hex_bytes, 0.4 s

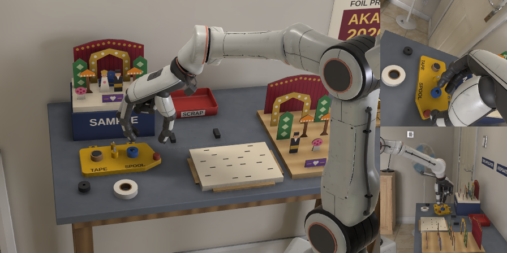R -64 935 1287, 1 100 0, -98 1 19, 51, tips 21 30 177, 34 103 178, 9 103 178, -14 57 93, -31 55 85. Camera 1025, 3 58 82, 100 -4 0

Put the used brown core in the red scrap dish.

93BC298248047FEA76A7A8008317FC8007D27FA8007D87FA8017FF80F800800800
